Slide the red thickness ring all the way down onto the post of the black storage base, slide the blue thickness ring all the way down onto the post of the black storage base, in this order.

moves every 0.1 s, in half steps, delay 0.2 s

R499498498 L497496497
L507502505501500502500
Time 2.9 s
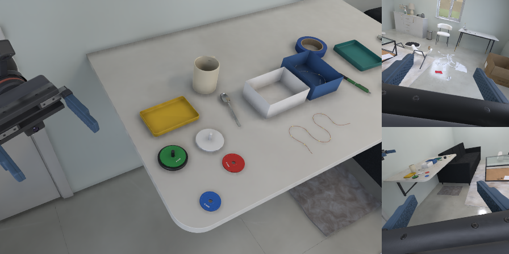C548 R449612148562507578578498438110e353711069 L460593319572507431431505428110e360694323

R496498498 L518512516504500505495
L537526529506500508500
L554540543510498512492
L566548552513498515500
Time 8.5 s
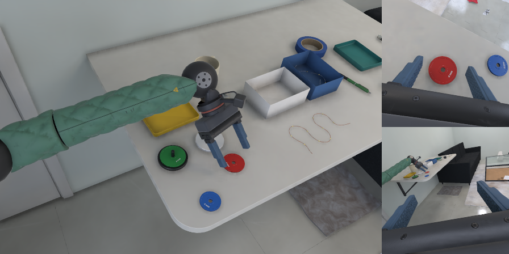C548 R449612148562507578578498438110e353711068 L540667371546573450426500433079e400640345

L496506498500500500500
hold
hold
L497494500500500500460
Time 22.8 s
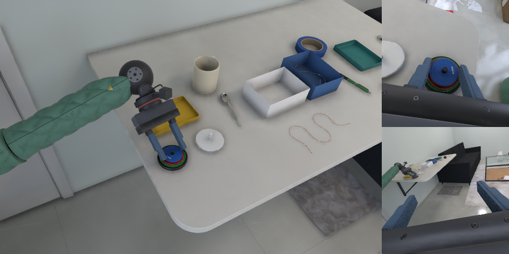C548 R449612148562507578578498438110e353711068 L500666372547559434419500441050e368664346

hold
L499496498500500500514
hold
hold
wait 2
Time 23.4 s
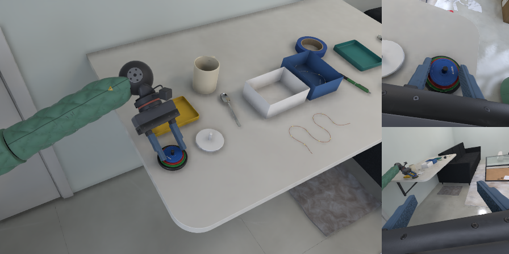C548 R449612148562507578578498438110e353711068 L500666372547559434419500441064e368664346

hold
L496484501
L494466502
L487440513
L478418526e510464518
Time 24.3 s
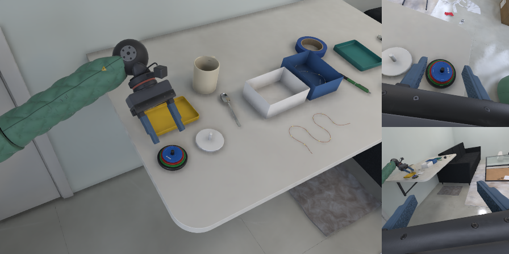C548 R448612148562507578578498438110e353711068 L495648379548559434419500441064e368655352

L486468514e508480509
L494484505
hold
hold
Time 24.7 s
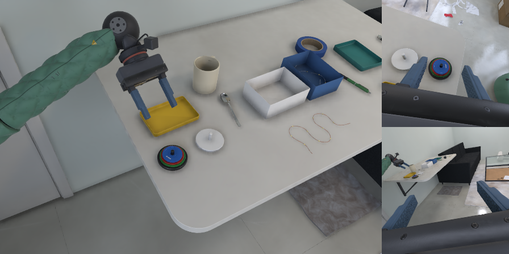C548 R449612148562507578578498438110e353711068 L491639384547559434419500441064e368651354

hold
hold
L496496498
hold
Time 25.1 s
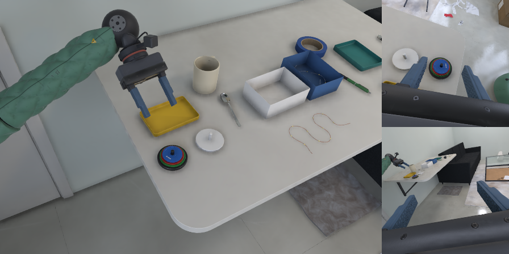C548 R449612148562507578578498438110e353711068 L491638385547559434419500441064e368651354

hold
hold
hold
hold
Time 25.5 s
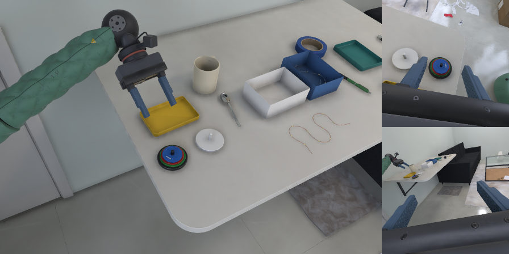C548 R449612148562507578578498438110e353711068 L491638385547559434419500441064e368651354

done
